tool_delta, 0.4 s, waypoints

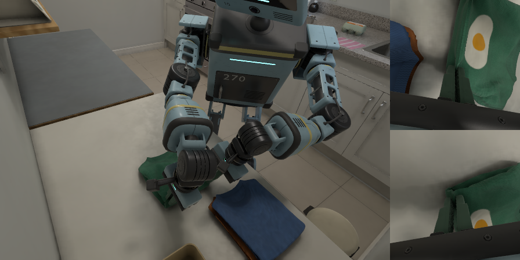R -31 585 383, -28 94 20, -53 -33 78, 7. L 82 583 460, -48 88 4, -53 -33 78, 4. Base. Camera 626, 4 65 76, 100 -6 0

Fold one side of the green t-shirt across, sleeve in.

R499496502500501500499 L499496502500500500501 B500500500
